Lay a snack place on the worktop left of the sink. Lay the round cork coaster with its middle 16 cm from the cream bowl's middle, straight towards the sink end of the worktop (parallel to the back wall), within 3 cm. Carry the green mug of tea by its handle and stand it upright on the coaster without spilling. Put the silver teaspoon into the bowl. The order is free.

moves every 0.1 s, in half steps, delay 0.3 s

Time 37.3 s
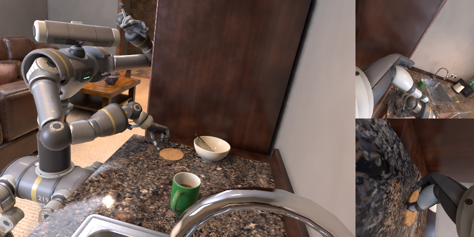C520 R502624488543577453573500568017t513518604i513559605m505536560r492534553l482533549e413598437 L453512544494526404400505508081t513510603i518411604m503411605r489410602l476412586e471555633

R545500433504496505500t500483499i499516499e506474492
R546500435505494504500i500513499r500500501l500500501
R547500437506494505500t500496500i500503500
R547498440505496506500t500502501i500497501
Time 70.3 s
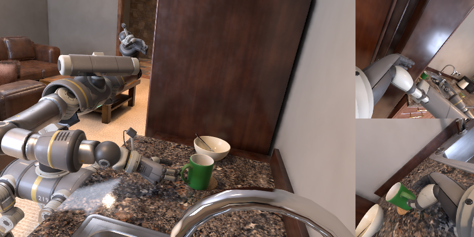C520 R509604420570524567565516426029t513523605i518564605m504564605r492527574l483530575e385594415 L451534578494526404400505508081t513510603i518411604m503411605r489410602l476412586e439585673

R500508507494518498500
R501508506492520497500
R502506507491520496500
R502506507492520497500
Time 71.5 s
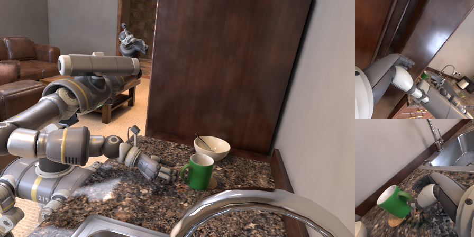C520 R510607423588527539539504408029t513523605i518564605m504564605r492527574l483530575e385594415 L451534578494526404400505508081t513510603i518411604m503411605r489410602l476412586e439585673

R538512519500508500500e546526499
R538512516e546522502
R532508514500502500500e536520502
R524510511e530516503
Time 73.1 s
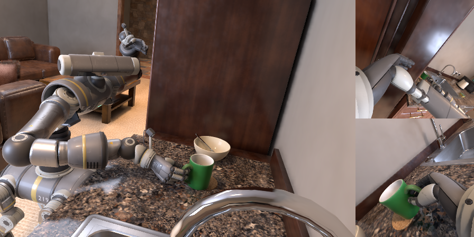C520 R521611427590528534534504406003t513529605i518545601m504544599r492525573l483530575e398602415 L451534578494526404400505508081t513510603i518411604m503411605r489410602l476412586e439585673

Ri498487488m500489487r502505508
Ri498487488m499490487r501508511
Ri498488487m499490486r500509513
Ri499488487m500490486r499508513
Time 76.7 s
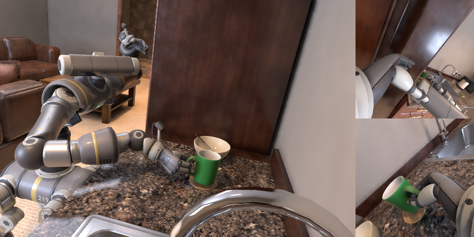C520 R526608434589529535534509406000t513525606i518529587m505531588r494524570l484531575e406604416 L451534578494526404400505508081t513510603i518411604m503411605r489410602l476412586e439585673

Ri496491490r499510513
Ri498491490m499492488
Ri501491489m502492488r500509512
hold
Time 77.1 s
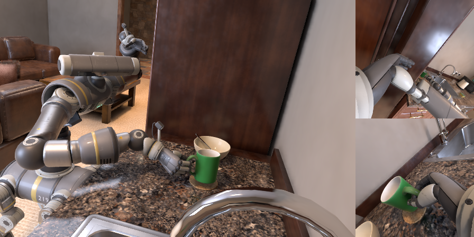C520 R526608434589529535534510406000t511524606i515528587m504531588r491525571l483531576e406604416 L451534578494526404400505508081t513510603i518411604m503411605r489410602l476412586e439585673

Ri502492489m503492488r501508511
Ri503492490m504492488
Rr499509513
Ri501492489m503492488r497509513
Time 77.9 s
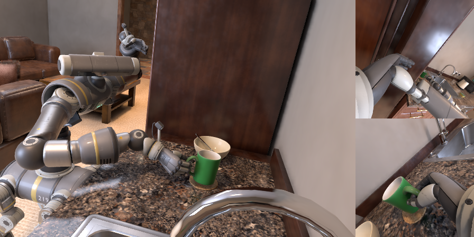C520 R526608434589529535534510406000t512524606i517529586m505531588r494524570l484530575e406604416 L451534578494526404400505508081t513510603i518411604m503411605r489410602l476412586e439585673

Ri496491489
Ri498491490m499494490r499509513
Ri502491490m502494490r499510513
Ri502492491
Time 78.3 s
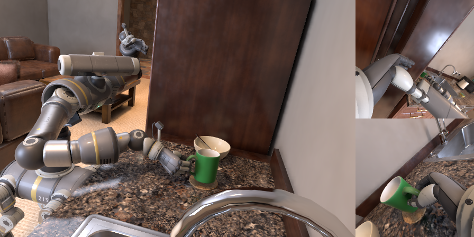C520 R526608434589529535534510406000t511524605i515528586m504530587r492524571l483531575e406604416 L451534578494526404400505508081t513510603i518411604m503411605r489410602l476412586e439585673

Ri502493492m503495491
Ri503494492m503496491
Ri502494492
Ri500494491m502496491r502510513
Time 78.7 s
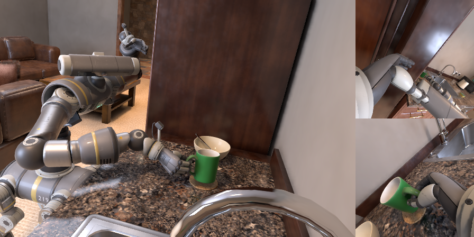C520 R526608434589529535534510406000t512524606i517527586m505530587r489525571l483531576e406604416 L451534578494526404400505508081t513510603i518411604m503411605r489410602l476412586e439585673

Ri498494491m500495491
Ri497493491m498494490r501510513
Ri496492490
Ri496491490m497493489
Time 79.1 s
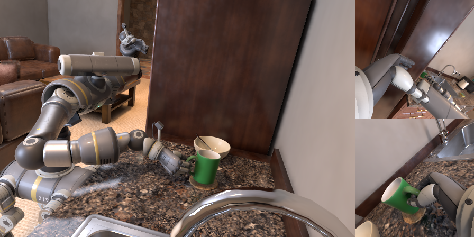C520 R526608434589529535534510406000t513525606i517529586m505532588r491524571l483531576e406604416 L451534578494526404400505508081t513510603i518411604m503411605r489410602l476412586e439585673

Ri497491491m498492488
Ri499491491m500491487
Ri501490491m502490486r498508511
Ri502490491m503490486r498507511
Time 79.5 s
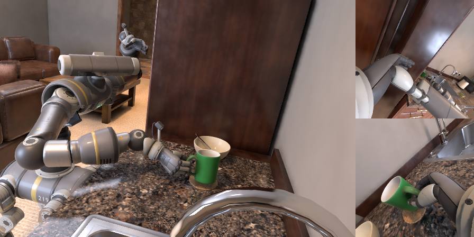C520 R526608434589529535534510406000t511525605i516529586m504532588r493526572l483531576e406604416 L451534578494526404400505508081t513510603i518411604m503411605r489410602l476412586e439585673

Ri503490491m504491487r498506510
Ri503491490m505491487
Ri501491488m504492487r500509512
Ri498492489m501493488
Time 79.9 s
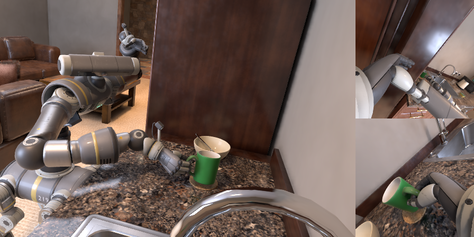C520 R526608434589529535534510406000t512523606i517528587m505531587r492524570l483531575e406604416 L451534578494526404400505508081t513510603i518411604m503411605r489410602l476412586e439585673

Ri497493490m498494490r500509513
Ri497494490m498495491r499509513
Ri496495491m498497492
R498500503502500497500i497495491m498497493r498509513
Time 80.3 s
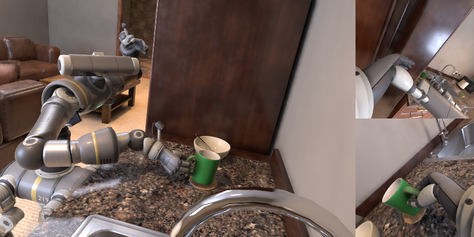C520 R526608434589529535534510406000t512524606i517528586m506529586r493524568l483530575e406604416 L451534578494526404400505508081t513510603i518411604m503411605r489410602l476412586e439585673

R498502506505500496500i498494491m499497492r497509513
R497502508507500498500i501492492m500496492
R496502509507500498500m502494490
R496502509507500498500i502491492m502493489r498506510
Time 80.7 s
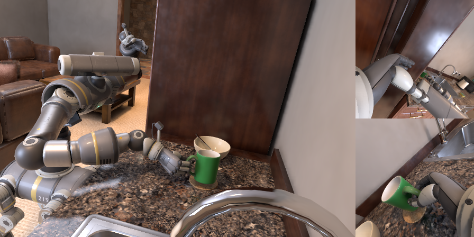C520 R526609435589528536534510407000t511526605i515529586m504532588r493526571l483531575e406604416 L451534578494526404400505508081t513510603i518411604m503411605r489410602l476412586e439585673

R496502509507500498500i503490492m503492488r499505510
R496502509m504491487r500505509
R495506506504500498500i501490491m504491487r502506510
R498508503504500498500i498491489m502492487r501508512
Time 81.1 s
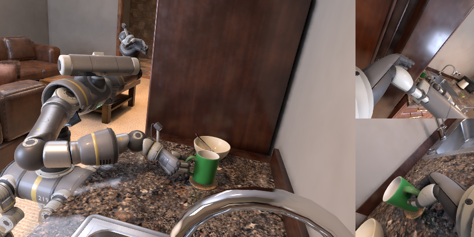C520 R526610437589526537534515407000t512524606i517529587m505532588r490525571l483531576e405605416 L451534578494526404400505508081t513510603i518411604m503411605r489410602l476412586e439585673

R499510502i497492489m499493488
R500508503i497494490m498494489r500509513
Ri496496491m497495490
Ri497496492m497495491r498509513
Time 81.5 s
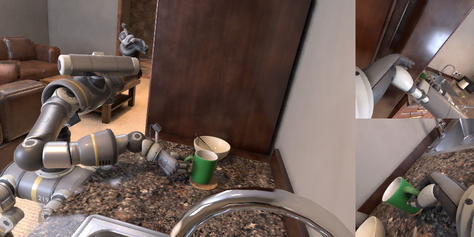C520 R525611438589524538534517408000t512523606i517527586m506530586r493524569l483530575e405606416 L451534578494526404400505508081t513510603i518411604m503411605r489410602l476412586e439585673

Ri499495493m498495490r496508513
Ri501494494m501494490r495508512
Ri501493495m502494490r496508512
Ri502493496m503493489
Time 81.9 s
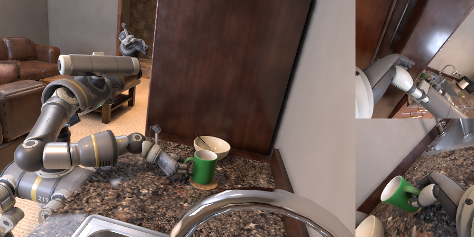C520 R525612438589524538534518408000t511526605i515529585m503531587r495526571l484531575e405606416 L451534578494526404400505508081t513510603i518411604m503411605r489410602l476412586e439585673

R498498499i502492495m504493488
Rm504492488r500508511
Ri500492493m503491487r501508511
Ri498493492m501491486r501509512
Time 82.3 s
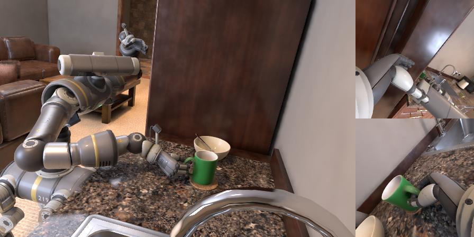C520 R525612438589524538534518408000t512525606i517528587m505532588r491525571l483531576e405606416 L451534578494526404400505508081t513510603i518411604m503411605r489410602l476412586e439585673

Ri497493492m499491487
Ri497494491m498491487
Ri496495491m497491487
Ri498496492m497492487
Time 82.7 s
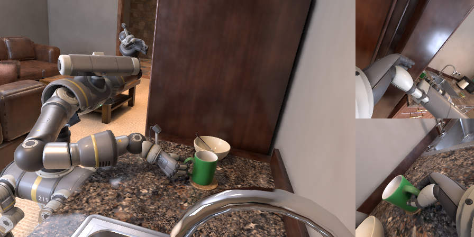C520 R525612438589524538534518408000t512523606i517527587m505531587r493525570l483530575e405606416 L451534578494526404400505508081t513510603i518411604m503411605r489410602l476412586e439585673

Ri499495492m499492487
Ri502495493m501492488r498509512
Ri502494494m503492488
Ri502494495m503493488
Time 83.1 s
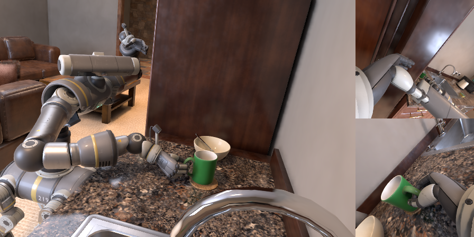C520 R525612438589524538534518408000t511525605i515528585m503531587r493525571l483530575e405606416 L451534578494526404400505508081t513510603i518411604m503411605r489410602l476412586e439585673

Ri502493495m504493488
Rt500489500i501497502m501497501
Rt500491499i500498503m500499504
Ri499500504m499501505
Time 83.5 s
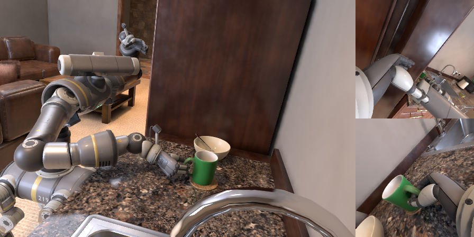C520 R525612438589524538534517408000t512525605i517529586m505531588r493525571l483530575e405606416 L451534578494526404400505508081t513510603i518411604m503411605r489410602l476412586e439585673

Ri499502504m500503505r498508511
Ri500503505m500504506r498506510
Ri500502502m500504504r498503506
Ri499498497m499501499r498498499
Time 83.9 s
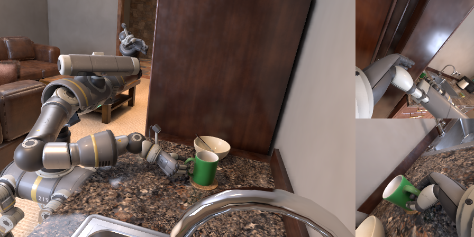C520 R525612438589524538534518408004t512517605i517532594m504534595r493527575l483531575e405606416 L451534578494526404400505508081t513510603i518411604m503411605r489410602l476412586e439585673

Ri499497496m500498495r499495492
Ri500496495m500496494r502494488
Ri501496494m501494492r504495487
Ri500497497m500493492r503499496
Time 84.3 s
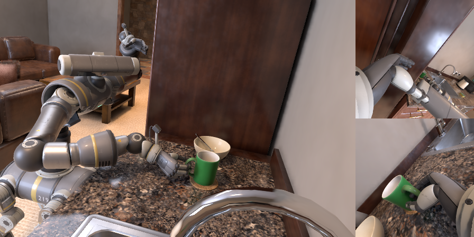C520 R525612438589524538534517408008t512516604i517535596m504538599r490528578l482531576e405606416 L451534578494526404400505508081t513510603i518411604m503411605r489410602l476412586e439585673

Rm501493494r501502503
Ri499501502m502496499r499503506
Ri500502502m501499504r499503507
R500500500500506500500m500502505r498506510
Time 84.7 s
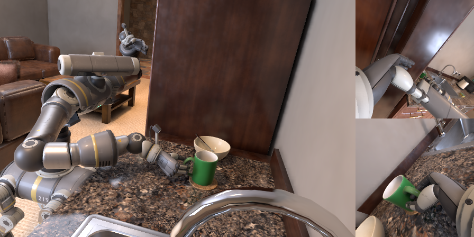C520 R525612438589524538534517408002t512517604i517531591m505532590r494523567l483530575e405606416 L451534578494526404400505508081t513510603i518411604m503411605r489410602l476412586e439585673

R500500500500512500500i500501501m499505506r498508512
R500500503500518500500m499506504r498509511
R500502500500520500500m500504500r499509510e524504505
R502500501500522500500i500498499m501500496r500506507
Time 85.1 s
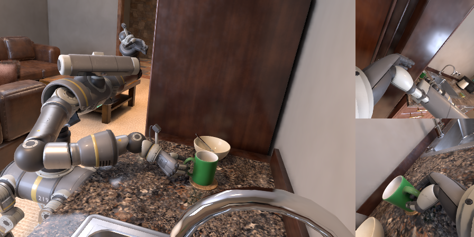C520 R525612438590524536533517407004t512516604i517532593m505533596r493524571l483531575e405606416 L451534578494526404400505508081t513510603i518411604m503411605r489410602l476412586e439585673

R502498501500522500500i499496498m501497495r502503503
R502498501501522498500i500493496m499494493r502499499
R502498501501520498500i501491494m499492491r504496495e526522512
R502498501500516500500i501492494m499491492r503495492
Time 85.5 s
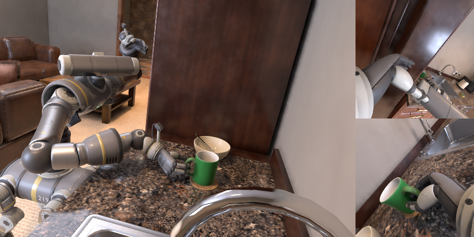C520 R525612438595524521517517403008t512516604i517535595m505538597r491529577l482531577e409608417 L451534578494526404400505508081t513510603i518411604m503411605r489410602l476412586e439585673

R500496500498512499500i501495495m500492495r502495492e516518509
R498496499i500500499m501494499r498496495
R498500499500502500500i499506502m501499503r496498501
R498498499i500511506m500505507r496503508
